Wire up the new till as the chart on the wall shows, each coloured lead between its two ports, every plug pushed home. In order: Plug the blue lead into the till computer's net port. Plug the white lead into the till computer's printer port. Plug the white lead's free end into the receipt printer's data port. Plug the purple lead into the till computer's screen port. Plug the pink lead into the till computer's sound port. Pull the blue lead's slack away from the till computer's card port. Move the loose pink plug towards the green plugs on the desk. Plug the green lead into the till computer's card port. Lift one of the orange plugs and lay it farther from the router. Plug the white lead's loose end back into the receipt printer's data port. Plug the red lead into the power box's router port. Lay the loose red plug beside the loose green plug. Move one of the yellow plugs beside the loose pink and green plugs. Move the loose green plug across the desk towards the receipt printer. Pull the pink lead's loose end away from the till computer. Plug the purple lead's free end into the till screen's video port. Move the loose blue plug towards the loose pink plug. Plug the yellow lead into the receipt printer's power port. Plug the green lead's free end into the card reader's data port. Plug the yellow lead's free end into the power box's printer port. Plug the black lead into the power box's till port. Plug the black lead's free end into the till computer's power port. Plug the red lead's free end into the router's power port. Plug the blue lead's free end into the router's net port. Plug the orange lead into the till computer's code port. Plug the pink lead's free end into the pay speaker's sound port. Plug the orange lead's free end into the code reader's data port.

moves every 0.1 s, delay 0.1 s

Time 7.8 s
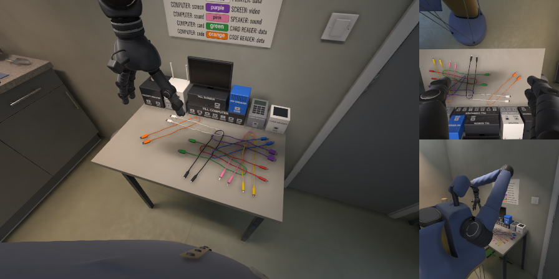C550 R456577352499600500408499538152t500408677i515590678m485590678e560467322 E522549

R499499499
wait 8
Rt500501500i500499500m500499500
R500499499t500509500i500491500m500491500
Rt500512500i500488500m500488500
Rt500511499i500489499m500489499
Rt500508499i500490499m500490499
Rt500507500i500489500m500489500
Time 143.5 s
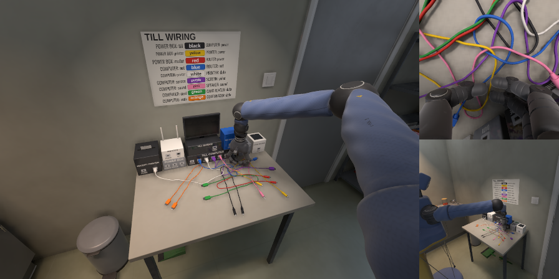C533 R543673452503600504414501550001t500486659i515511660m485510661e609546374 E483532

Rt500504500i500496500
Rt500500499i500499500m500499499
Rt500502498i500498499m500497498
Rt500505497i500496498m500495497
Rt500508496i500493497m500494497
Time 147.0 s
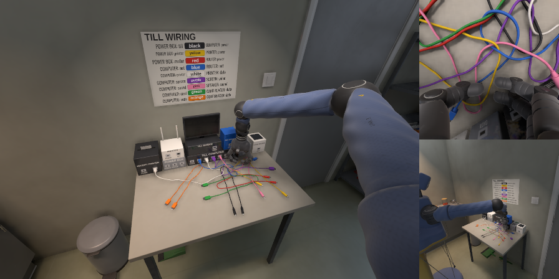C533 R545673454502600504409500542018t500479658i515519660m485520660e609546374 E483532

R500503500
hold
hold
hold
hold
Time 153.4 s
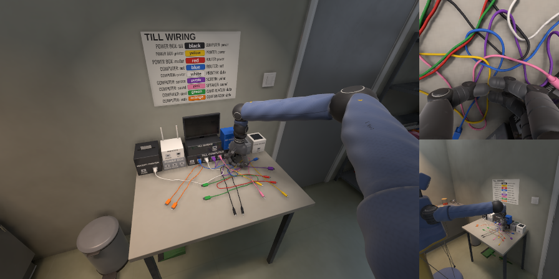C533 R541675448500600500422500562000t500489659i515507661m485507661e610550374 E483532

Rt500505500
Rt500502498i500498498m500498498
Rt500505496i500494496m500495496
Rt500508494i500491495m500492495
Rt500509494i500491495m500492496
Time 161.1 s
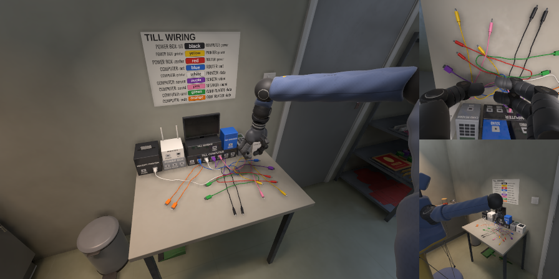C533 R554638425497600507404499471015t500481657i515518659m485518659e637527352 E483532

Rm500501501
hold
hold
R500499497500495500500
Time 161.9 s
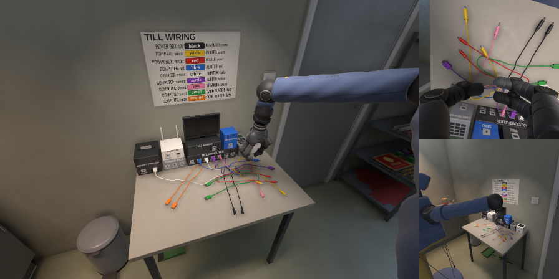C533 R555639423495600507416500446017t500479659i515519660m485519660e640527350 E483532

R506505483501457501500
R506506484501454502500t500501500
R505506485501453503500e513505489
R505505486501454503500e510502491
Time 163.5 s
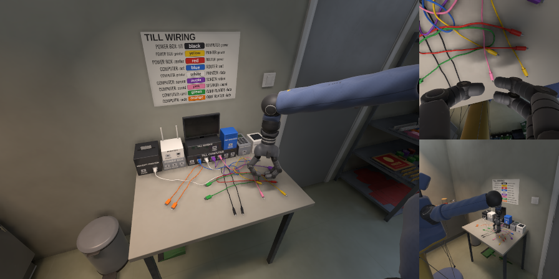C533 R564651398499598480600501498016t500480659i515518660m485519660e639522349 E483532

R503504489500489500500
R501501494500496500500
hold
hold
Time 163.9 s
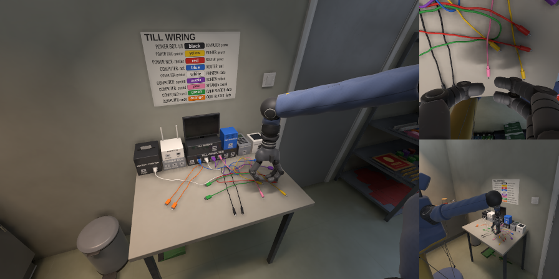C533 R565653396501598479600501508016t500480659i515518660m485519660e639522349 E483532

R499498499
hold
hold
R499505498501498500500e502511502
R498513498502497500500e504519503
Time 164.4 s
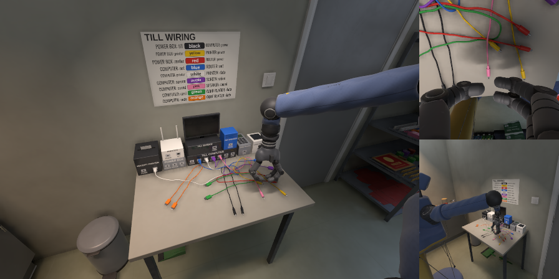C533 R565653396501598480600501509016t500480659i515518660m485519660e639523350 E483532

R498525498504495500500e502522505
R497533498505494500500e504528505
R497534497505495500500e507531503
R498530497504496501500
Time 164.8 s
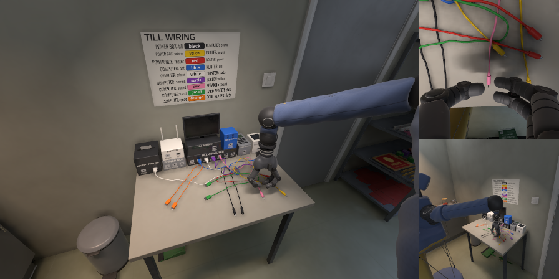C533 R564666395503599485599500516016t500480659i515518660m485519660e641534352 E483532

R499523498503497501500
R499516499e501516502
R499510499501500500500e504518500
R500505499e506516498
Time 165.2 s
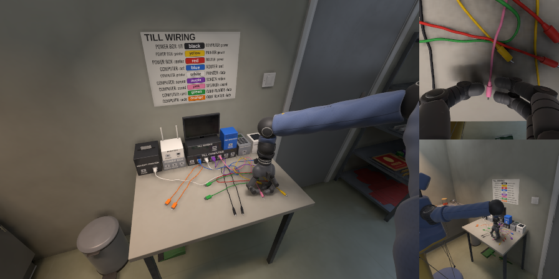C533 R564675395503599487598500519016t500480659i515518660m485519660e641540352 E483532

R500501499
hold
hold
Rt500505500i500495500m500495500
hold
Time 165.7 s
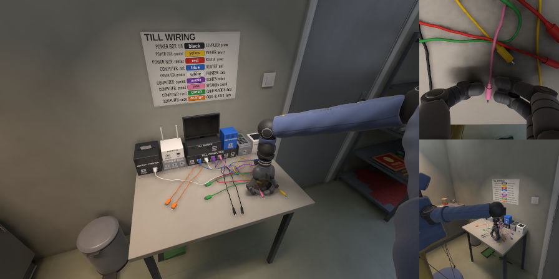C533 R564675395502599488598500519016t500480659i515518660m485519660e642542352 E483532

Ri500495500
Rt500504500i500495500m500495500
Ri500495500m500495500
Rt500498500i500495500m500500501
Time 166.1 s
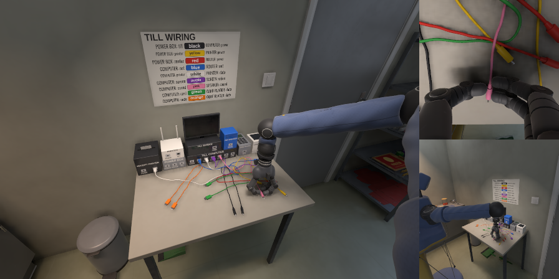C533 R564675395502599488598500519005t500485659i515512660m485514660e642542352 E483532

Ri500494500m500501500
Rt500502499i500499499m500498499
Rt500505498i500499498m500497498
Rt500506497i500499497m500496498
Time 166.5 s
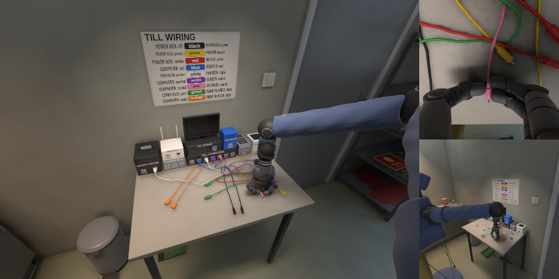C533 R564675395502599488598500519005t500484659i515510661m485513660e642542352 E483532

Ri500497498m500496498
hold
Rt500504498
hold
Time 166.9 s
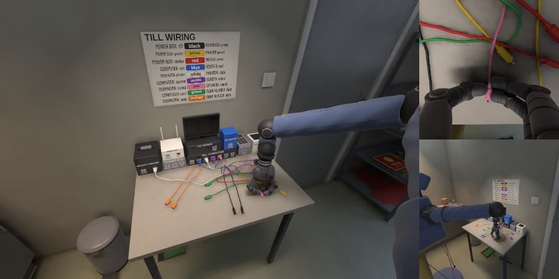C533 R564675395502599488598500519004t500486658i515511660m485513660e642542352 E483532

hold
hold
hold
hold
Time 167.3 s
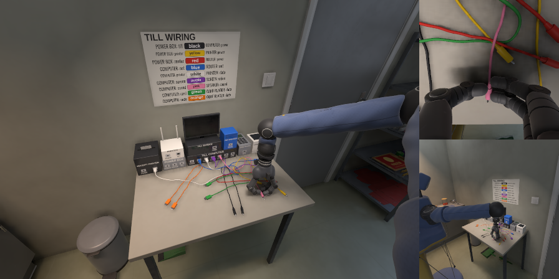C533 R564675395502599488598500519004t500486658i515511660m485513660e642542352 E483532

hold
hold
hold
hold
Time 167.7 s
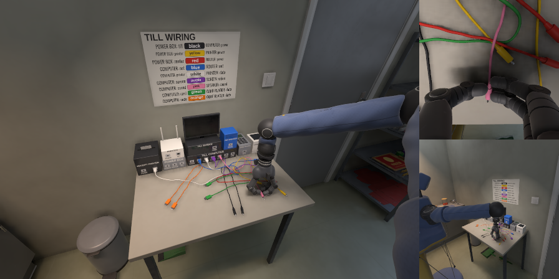C533 R564675395502599488598500519004t500486658i515511660m485513660e642542352 E483532

hold
R499496499t500505498i500495498m500495498
R499492499500501500500t500509495i500492496m500492496
R496484500500504500500t500511494i500491495m500490495
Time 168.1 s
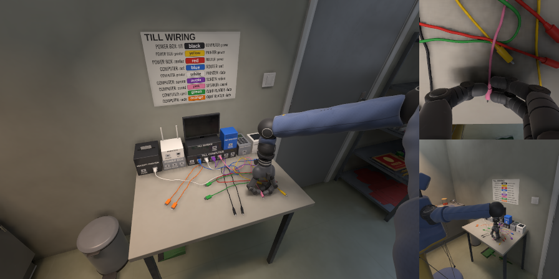C533 R564674395502599488598500518003t500486658i515510660m485513660e642542352 E483532

R492476503500509500500i500490494
R485470508500517500500i500491495
R478468512500525500500t500510494i500492495m500491495
R469473516500532499500i500491495m500490495e486493511
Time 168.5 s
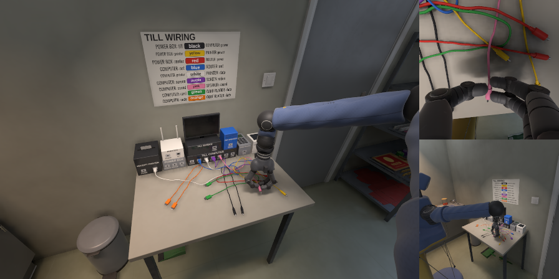C533 R558663399499599488600500494002t500487658i515510660m485513660e641539352 E483532

R463483519500536499500t500512493i500490494m500489494e480496516
R457492522500539499500t500513492i500489494m500488494e475501520
R455499523500541500500t500514491i500489493m500487493e474505520
R455503523501540500500
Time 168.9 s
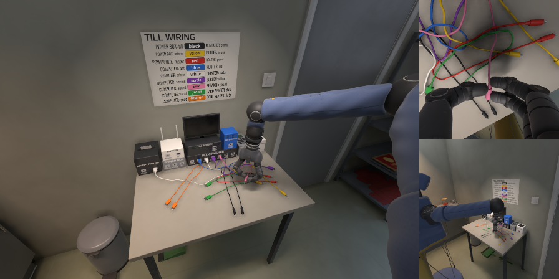C533 R541659408494599490582499442002t500487658i515510660m485513660e631538360 E483532

R457505522501539500500
R464509520501533500500
R473515517501525501500
R484521513501517501500
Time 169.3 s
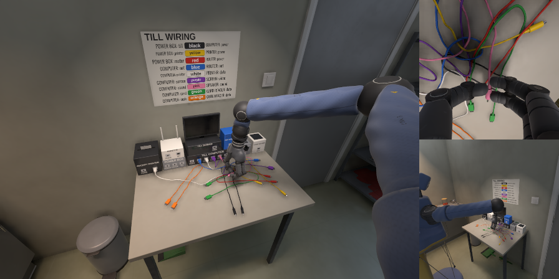C533 R526664418490599494546499411002t500487658i515510660m485513661e621543367 E483532

R492523509501509500500
R497521506501505500500
R498516503e497510503
R499510500t500513493i500490495m500488494e497505502
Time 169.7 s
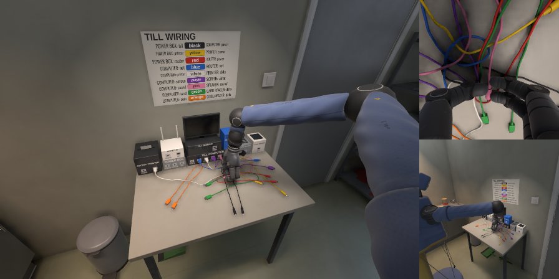C533 R524673421489599495537499407002t500487658i515510660m485513661e618548370 E483532

R499505498t500510494i500492496m500490495
hold
R500500499
hold
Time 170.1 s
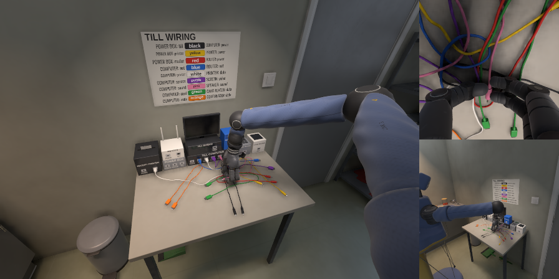C533 R524674421489599495537500407002t500487658i515510660m485513661e617548370 E483532

Rt500511494i500491495
Rt500512493i500490494m500489494
Ri500489494m500488494
Rt500508495i500494496m500492496
Rt500500498i500502498m500500498
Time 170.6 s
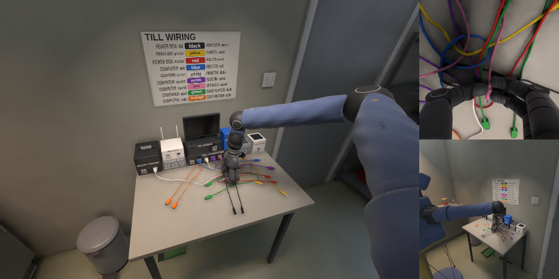C533 R524674421489599496537500407002t500487658i515510660m485512661e618548370 E483532

Rt500493500i500508499m500506499
Rt500492501i500509500m500507500
Rt500492501i500508500m500507500
Rt500495501i500503500m500503500
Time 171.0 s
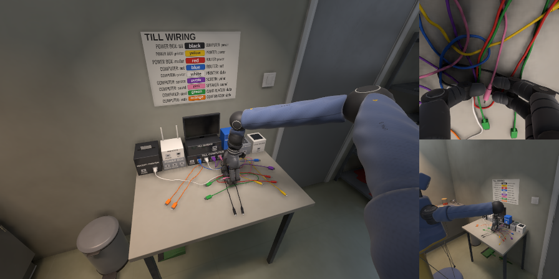C533 R524675421489599495537500407016t500480658i515519660m485519660e618548370 E483532

Rt500496501
Ri500499500
Rt500498501
R499498499t500499501
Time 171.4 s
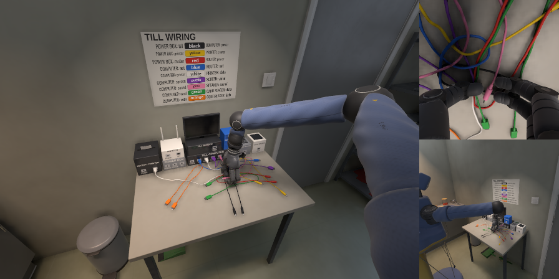C533 R524675421489599496537500407019t500478658i515519660m485520660e617548370 E483532

R499495499t500500501
R499491499
R498483498t500501501
R496475497t500501500i500501500m500501500
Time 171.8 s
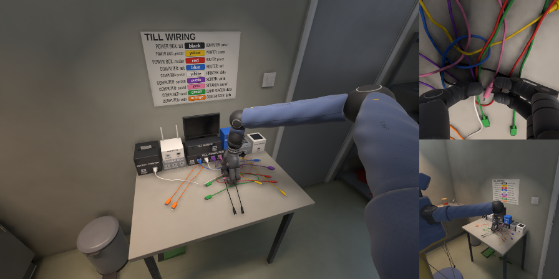C533 R524671421489599496537500407019t500478659i515519660m485520660e618547369 E483532

R489468495499498501500
R480465492499496502500t500499499i500502500
R469469487498493503500e487486505
R460475484498491504500
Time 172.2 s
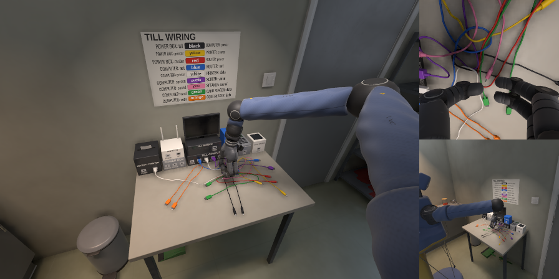C533 R516658418486599494542500409020t500478659i515520660m485520660e616541370 E483532

R459482484498492504500
R465489485498494504500
R477493489
R487495493499498501500
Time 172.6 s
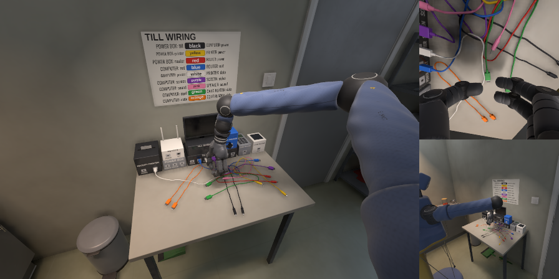C533 R502653413482598490550501413021t500477658i515521660m485520660e610540373 E483532

R494497496
hold
hold
hold
hold
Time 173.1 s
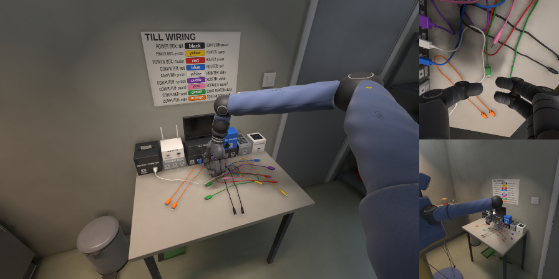C533 R500653412482598490551500414021t500477658i515521660m485520660e609540373 E483532

R498504499500499499500
R497512499501497498500
R496524499502494497500e486507507
R495532498503492496500e481508509
R495532498503492496500
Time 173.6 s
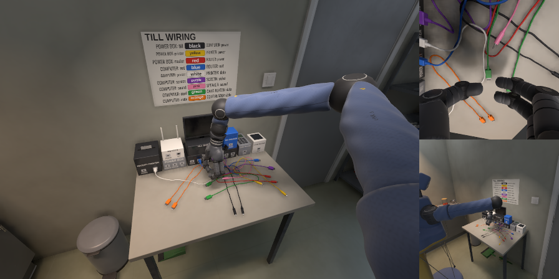C533 R499660412486598490556500417021t500477658i515521660m485520660e603541376 E483532

R496528498503494497500
R498522498
R500516499
R502510501
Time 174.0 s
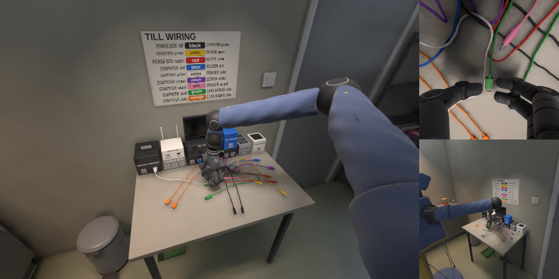C533 R498672412490599492562500421021t500477658i515521660m485520660e599546378 E483532

R503506502
R504502502
R503499502
hold
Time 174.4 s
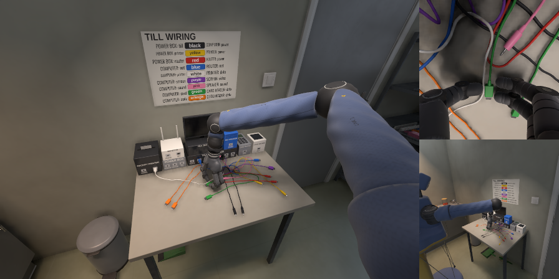C533 R500675413490599492562500421021t500477658i515521660m485520660e599547378 E483532

hold
Rt500505500i500496500m500496500
Rt500506500i500495500
Rm500496500
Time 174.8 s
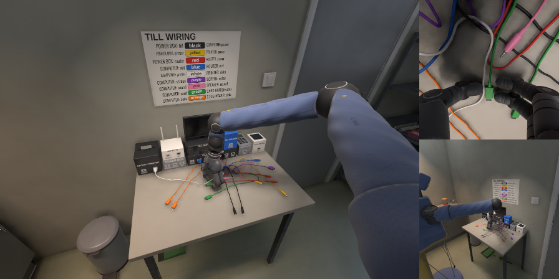C533 R500675413490599492562500421017t500479658i515519660m485519660e599547378 E483532

Rt500504500i500495500m500500501
Ri500495500m500501500
Rt500504500i500495500
Rt500504499i500499500
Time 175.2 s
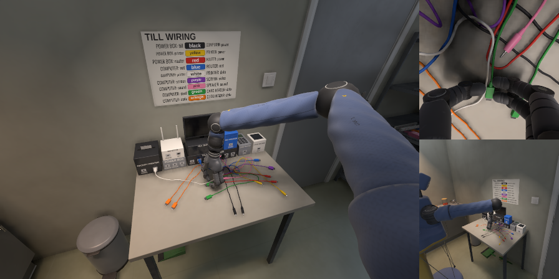C533 R500675413490599492562500421011t500483659i515514660m485519660e599547378 E483532

Rt500505500i500501500
Rt500501499i500498499m500498500
Rt500502498i500496498m500496499
Rt500503497i500495498m500495498
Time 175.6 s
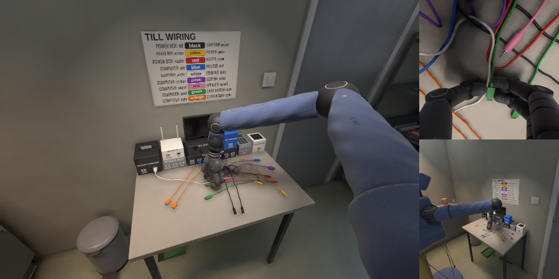C533 R500675413490599492562500421010t500485659i515514661m485519660e599547378 E483532

Ri500495498
Rt500504497m500495498
hold
hold
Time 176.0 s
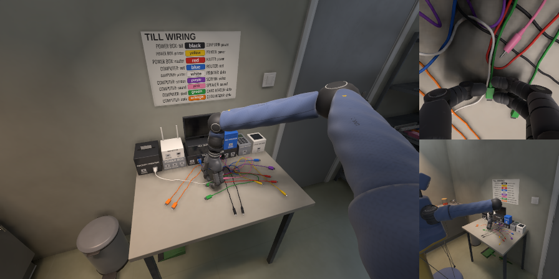C533 R500675413490599492562500421008t500484658i515512660m485518660e599547378 E483532

hold
R499497499t500505498i500495497m500495498
R500493499t500506498m500494498
R502486501500502500500t500506497
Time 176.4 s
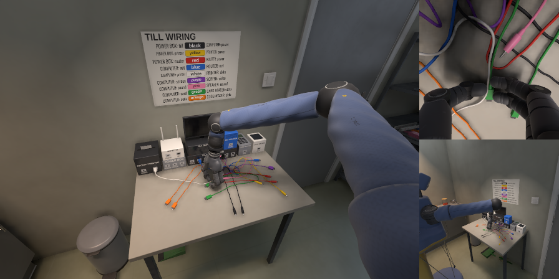C533 R500674413490599492562500421006t500485658i515510659m485518660e600547378 E483532

R505480504500505499500t500507497i500495498m500493497
R512476509499511499500t500507496i500495497m500492496
R517476514498518499500t500508496i500494497m500491496
R521479519498528500500t500509495e519498492
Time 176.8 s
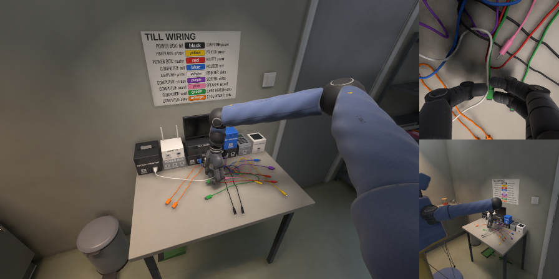C533 R504666416490599492552499414005t500486658i515509659m485518660e604544376 E483532

R524486521497535499500i500494497m500490496e520502492
R526493522497541500500t500510494i500494496e522508491
R525497521497543500500i500493497m500489495
R525498520497545501500t500511493i500493496
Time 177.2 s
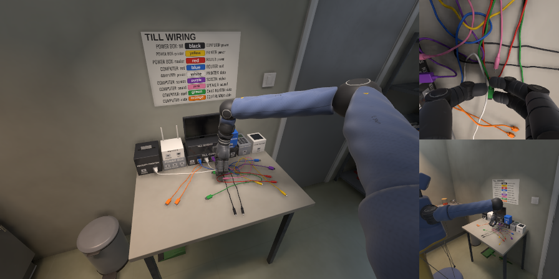C533 R514662425486599494502495400005t500486658i515509659m485518661e613546372 E483532

R525499521497546502500i500493496m500488494
R525499520497545502500t500512493i500492496m500487494e522513489
R524498520498544502500e521512489
R523499520499543503500t500513492i500492495m500486493e519511489
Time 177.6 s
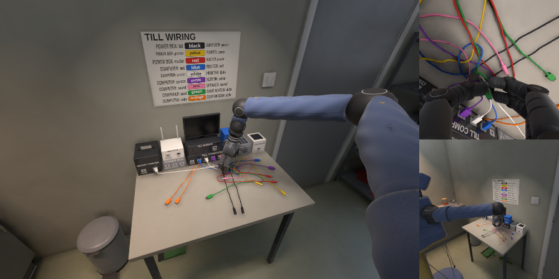C533 R524662435481598501440489421004t500487658i515508659m485519661e623551367 E483532

R520501520500539503500t500513492i500491495m500485493
R515505521500532502500t500514491m500485492
R507508522500522502500i500490494
R500510521500512501500m500484492
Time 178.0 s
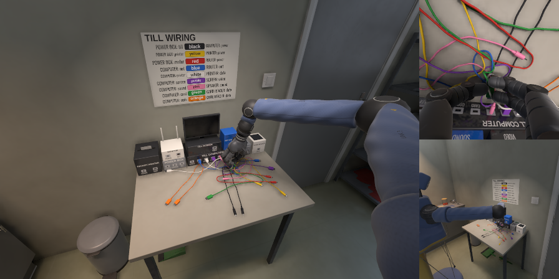C533 R532664444480598510409485462003t500487659i515507659m485518661e626556365 E483532

R497510517501505500500
R496506511
R497502505
R499500501
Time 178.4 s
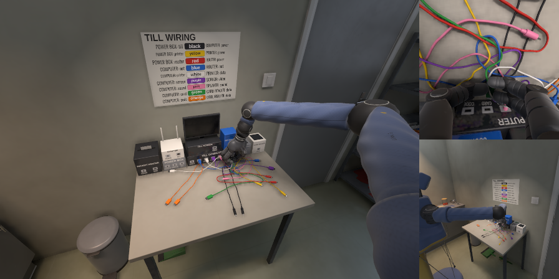C533 R531668451480597511406485469003t500487659i515507659m485518661e623558367 E483532

hold
hold
hold
hold
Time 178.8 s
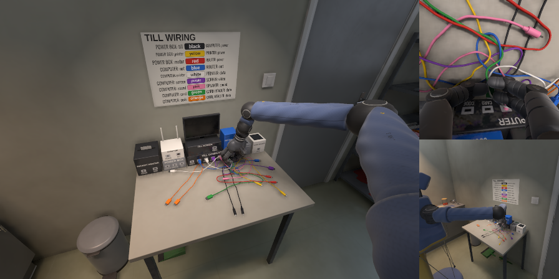C533 R531668451480597512406485468003t500487659i515506659m485518661e623558367 E483532

hold
hold
hold
hold
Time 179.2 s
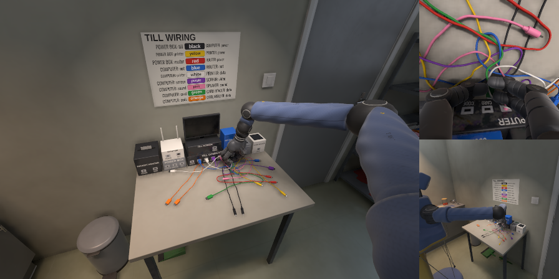C533 R531668451480597512406485468003t500487659i515506659m485518661e623558367 E483532

hold
hold
hold
hold
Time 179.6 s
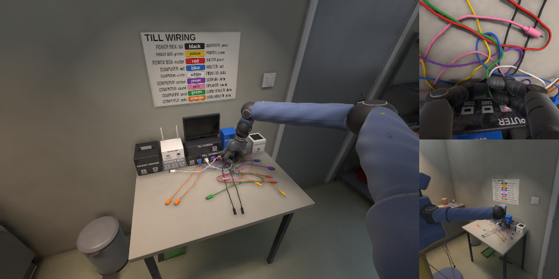C533 R531668451480597512406485468003t500487659i515506659m485518661e623558367 E483532

hold
R498499501503502498500
R497499503507504496500
R496499505511506493500
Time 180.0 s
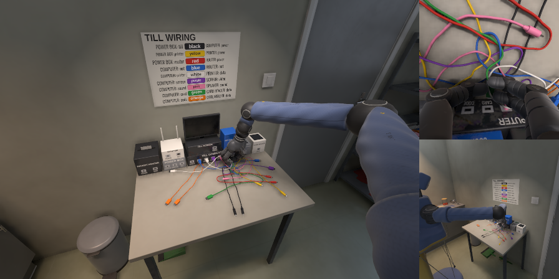C533 R531669452482597515406487470003t500487659i515506659m485518661e623558367 E483532

R495499507515508491500
R494499508514507491500
R495498508510505494500
R496498507506503497500e490497506
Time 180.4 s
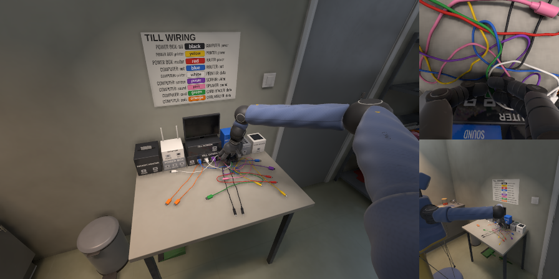C533 R530669456495594533402503478003t500486659i515506658m485518661e619558370 E483532

R498499505e493499505
R498498505501500499500
R498499505
hold
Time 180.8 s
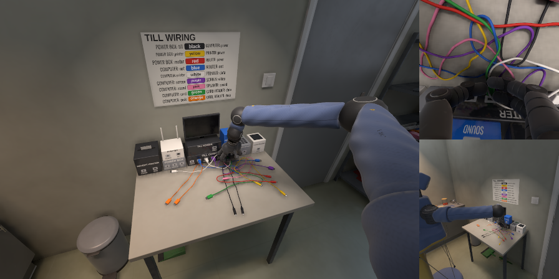C533 R529668458498593536402506480003t500486660i515506658m485518661e618557371 E483532

hold
hold
hold
hold
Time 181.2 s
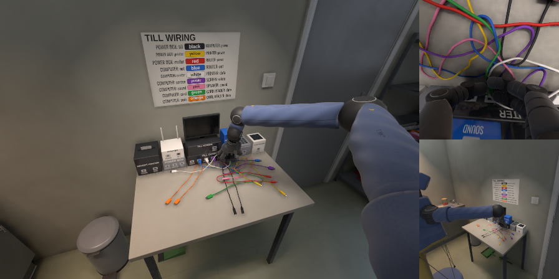C533 R529668458498593536402506480003t500486660i515506658m485518661e618557371 E483532

hold
hold
hold
hold
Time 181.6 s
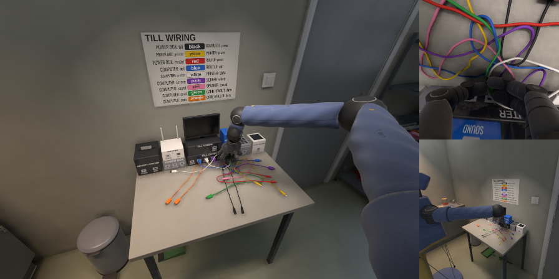C533 R529668458498593536402506480003t500486660i515506658m485518661e618557371 E483532

hold
hold
R498499502
R499499499
